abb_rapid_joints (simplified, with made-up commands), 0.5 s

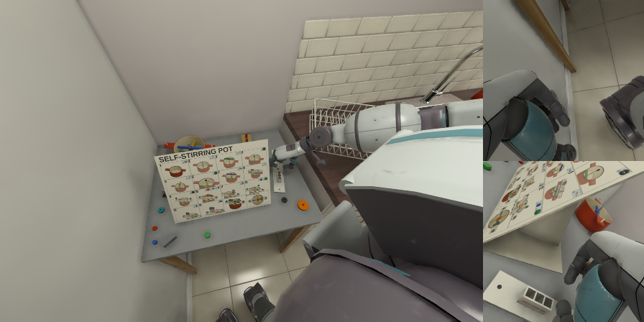R joints 95 99 -125 116 104 -19 -52, 394 -490 874, 10 -3 -99, 70 71 5, 14, tips 24 34 133, 26 83 135, 9 54 93. L joints -37 18 -9 114 2 -55 19, 79 221 561, -45 -1 -89, -89 0 45, 30, tips 21 -33 153, 30 -83 154, 6 -83 155. Torso joints 558. Base. Head -36 51. Camera 104 -45 1532, 51 -37 -78, -59 -81 0
T_ROB_R: MoveAbsJ [94.8,99.0,-124.7,116.3,103.7,-18.9,-51.5], v10, fine, tool0;
T_ROB_R: g_MoveTo 14.5;
T_ROB_R: Set_thumb [24.1,33.6,133.2];
T_ROB_R: Set_index [25.8,83.0,135.1];
T_ROB_R: Set_middle [8.9,54.0,92.5];
T_ROB_L: MoveAbsJ [-37.3,17.7,-9.2,113.8,2.3,-55.0,19.0], v10, fine, tool0;
T_ROB_L: g_MoveTo 29.6;
T_ROB_L: Set_thumb [21.0,-33.1,152.9];
T_ROB_L: Set_index [29.6,-82.9,154.4];
T_ROB_L: Set_middle [6.0,-83.3,154.9];
Set_torso [557.9];
Set_base [0.0,0.0,0.0];
Set_head [-36.0,51.0];

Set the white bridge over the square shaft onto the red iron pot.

T_ROB_R: MoveAbsJ [92.8,94.6,-129.0,112.8,109.1,-12.7,-57.4], v100, fine, tool0;
T_ROB_R: Set_thumb [24.2,33.4,133.2];
T_ROB_R: Set_index [25.8,83.1,135.0];
T_ROB_R: Set_middle [8.9,54.0,92.6];
T_ROB_L: MoveAbsJ [-37.3,17.8,-9.2,113.8,2.3,-55.0,19.0], v10, fine, tool0;
T_ROB_L: g_MoveTo 29.8;
T_ROB_L: Set_thumb [21.0,-32.9,153.0];
T_ROB_L: Set_index [29.6,-83.6,154.6];
T_ROB_L: Set_middle [6.0,-83.1,155.3];
Set_base [0.0,-0.1,0.0];
